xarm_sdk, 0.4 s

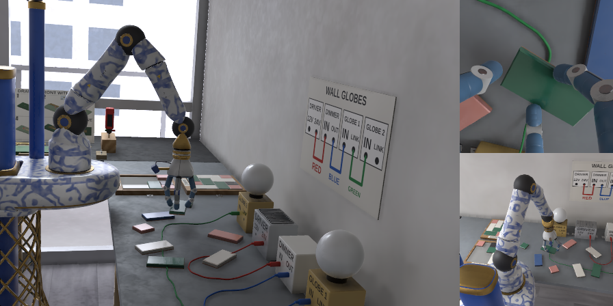R 412 -162 82, -2 -10 -99, 28 96 -10, 54, tips 0 -45 147, 27 12 150, -28 13 150. Base. Camera 114 -1829 638, 26 94 -22, 97 -25 8
arm.set_servo_cartesian([412.2, -162.0, 82.0, -174.2, 0.4, 163.9])
arm.set_gripper_position(326)
arm.move_thumb(0.0, -45.4, 146.7)
arm.move_index(27.0, 12.2, 150.4)
arm.move_middle(-28.0, 12.7, 150.2)
base.move(0.0, 0.0, 0.0)

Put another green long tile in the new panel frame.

arm.set_servo_cartesian([399.8, -38.5, 82.6, -174.5, -0.1, 168.1])
arm.set_gripper_position(237)
arm.move_thumb(0.0, -45.2, 146.7)
arm.move_index(15.0, 10.2, 147.3)
arm.move_middle(-15.8, 10.9, 147.1)
